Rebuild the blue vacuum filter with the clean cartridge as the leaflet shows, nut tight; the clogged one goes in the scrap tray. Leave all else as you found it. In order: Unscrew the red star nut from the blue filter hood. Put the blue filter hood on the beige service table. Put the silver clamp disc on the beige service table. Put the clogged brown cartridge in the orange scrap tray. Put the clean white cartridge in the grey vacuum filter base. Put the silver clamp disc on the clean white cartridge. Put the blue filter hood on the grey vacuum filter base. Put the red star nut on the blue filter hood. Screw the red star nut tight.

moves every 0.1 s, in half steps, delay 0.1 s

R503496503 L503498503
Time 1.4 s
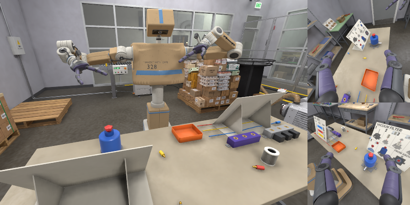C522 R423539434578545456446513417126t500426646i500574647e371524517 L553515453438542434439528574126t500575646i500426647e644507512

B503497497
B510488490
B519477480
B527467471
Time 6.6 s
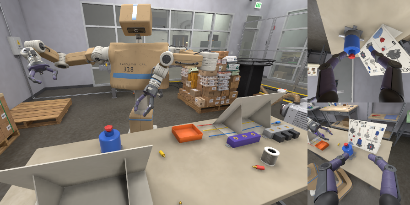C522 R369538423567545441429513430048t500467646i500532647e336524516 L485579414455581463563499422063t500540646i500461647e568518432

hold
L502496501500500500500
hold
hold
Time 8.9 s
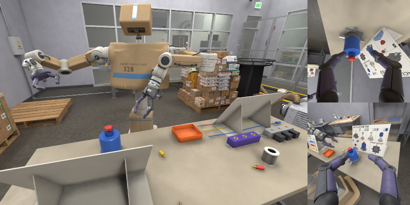C522 R373547422576529442435531430048t500467646i500532647e339538514 L484580414456582464563500423063t500540646i500461647e568518432

R555528480499488471500e521554460
R570526476499486471500e523554453
R588520472499482471500e529552443
R606512470499476471500e534548430
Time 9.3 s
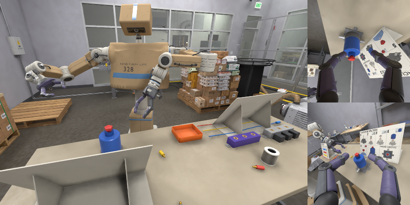C522 R388553417586511451451543424048t500467646i500532647e344550505 L484580414456582464563500423063t500540646i500461647e568518432

R618504471498470474500
R635496473496466476500
R649486479495462481500
R660478489495458487500e554504392
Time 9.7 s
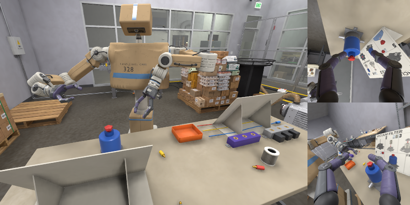C522 R415552411596494474479548415048t500467646i500532647e354557486 L484580414456582464563500423063t500540646i500461647e568518432

R667472500492452494500e558482385
R666470512490450502500e562466384
R661472526488450511500e567450387
R648478540486452518500e571438394
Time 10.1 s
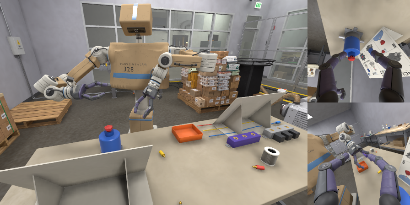C522 R450547414599493510512542410048t500467646i500532647e367551462 L484580414456582464563500423063t500540646i500461647e568518432

R631488548484454527500e573422404
R613502550482456533500e575408413
R594512547479458540500e578394425
R570524540476464545500e577390438
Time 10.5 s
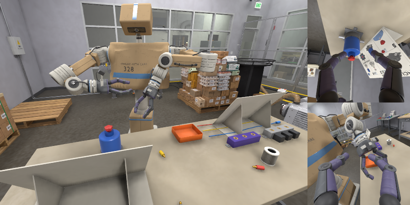C522 R475548424589518542534536413048t500467646i500532647e383533444 L485580414456582464563500423063t500540646i500461647e567518432

R542530527473470548500e574386457
R518532514470474553500e575378469
R495534495468482553500e570388483
R476526479466486554500e571390495
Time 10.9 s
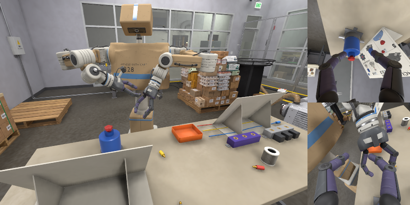C522 R479556426567556549538531413048t500467646i500532647e397511438 L485580414456582464563500423063t500540646i500461647e567518432

R462516464464492552500e568396508
R452504454463496550500e564404517
R442494448464498548500e561416522
R438486449466500546500e558428525
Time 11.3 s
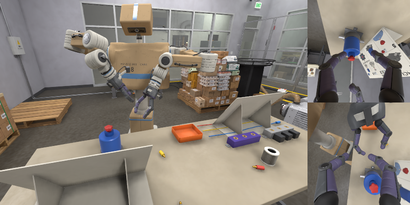C522 R469559416539586533533521408048t500467646i500532647e409491441 L485580414456582464563500423063t500540646i500461647e567518432

R438478449469500541500e554442526
R441472453472502536500e550452527
R444468458475502531500
R451466467478502526500
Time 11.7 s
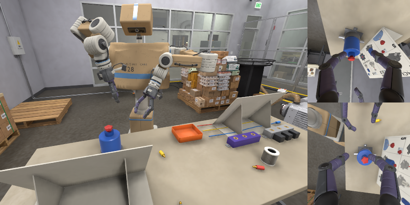C522 R456554404515598514528509404048t500467646i500532647e417480446 L485580414456582464563500423063t500540646i500461647e567518432

R458466471481502523500
R466470478484504518500
R476476485487502514500
R482484494492502510500
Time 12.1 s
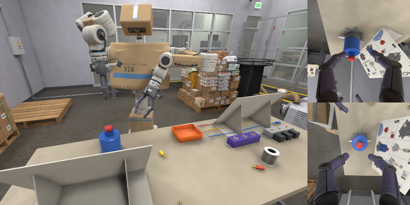C522 R448548398502600502525501403048t500467646i500532647e422475450 L485580414456582464563500423063t500540646i500461647e567518432

R490492500
R497496503
hold
hold
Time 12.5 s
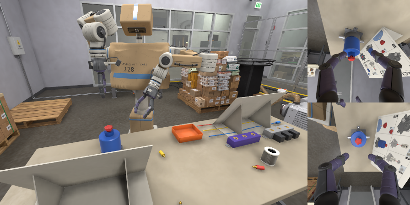C522 R447547397500600500525500403048t500467646i500532647e423475450 L485580414456582464563500423063t500540646i500461647e568518432

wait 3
R496500507
R494500508
R493500506
hold
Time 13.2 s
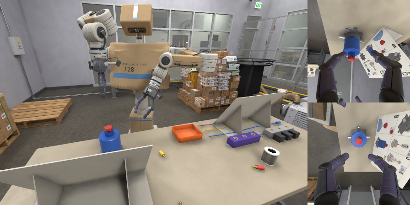C522 R447547398500600500525500403048t500467646i500532647e422475450 L485580414456582464563500423063t500540646i500461647e568518432

hold
hold
R499516504
R499536504498498500500
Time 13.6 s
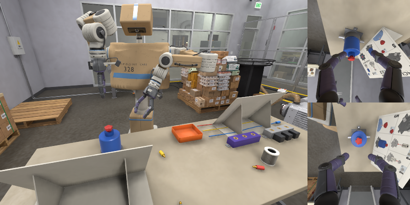C522 R447549398500600500525501403048t500467646i500532647e422475450 L485580414456582464563500423063t500540646i500461647e568518432

R497560505
R497580505500496498500e475534475
R499592504
R499598504500496500500
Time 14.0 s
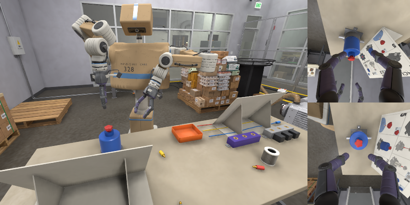C522 R446565398500600500527500404048t500467646i500532647e416482445 L485580414456582464563500423063t500540646i500461647e568518432

R499598504e487568472
R499590504498496500500
R499574504
R499558504
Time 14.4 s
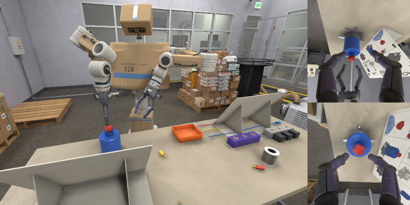C522 R447584398499600500529501404048t500467646i500532647e415494440 L485580414456582464563500423063t500540646i500461647e568518432

R499540504
R499528504
R497514505
hold
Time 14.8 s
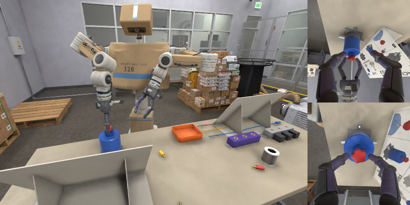C522 R447592398499600500529500404048t500467646i500532647e415499439 L485580414456582464563500423063t500540646i500461647e568518432

hold
R499496502
Rt500506500i500495500
hold
Rt500506500i500495500
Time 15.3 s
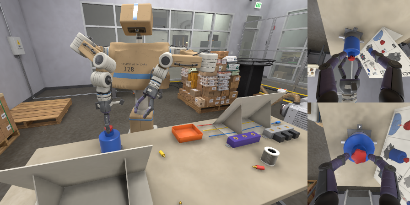C522 R446592398500600500529500404042t500471646i500529647e415499439 L485580414456582464563500423063t500540646i500461647e568518432

Rt500506500i500495500
Rt500506500i500495500
Rt500506500i500495500
Rt500507498i500489497
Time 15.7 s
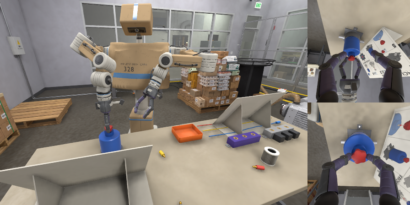C522 R446591398500600500529500404032t500477647i500525647e415499439 L485580414456582464563500423063t500540646i500461647e568518432

Rt500522490i500468486
Rt500535481i500451470
Rt500538477i500448464
R499496502500492498500t500538478i500448465
R499496502500456498500
R499496502500416500500
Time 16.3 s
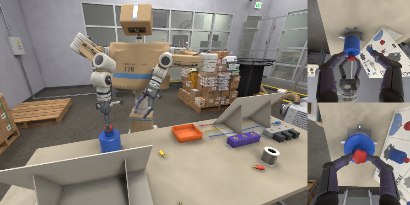C522 R446592398500600500535500406029t500479645i500524646e414499439 L485580414456582464563500423063t500540646i500461647e568518432

R500496502500396500500e509498502
R500496502500392500500e504506499
R501496504500390500500e504506499
R501496504500392500500e502506500
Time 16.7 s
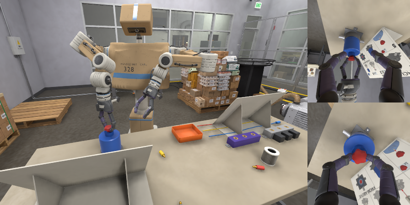C522 R446592398500600500589500455029t500479645i500524646e415498439 L485580414456582464563500423063t500540646i500461647e568518432

R501496504500392500500
R501496504500392500500e506502500
R501496506500392500500e506508499
R500496506500390500500
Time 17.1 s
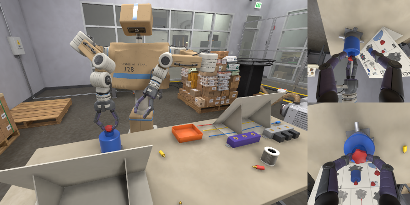C522 R446592398500600500595500532029t500479645i500524646e415498439 L485580414456582464563500423063t500540646i500461647e568518432

R500496506500392500500e508504500
R500496506500392500500e506508499
R500496506500390500500e506508499
R498496509500390500500e504506499
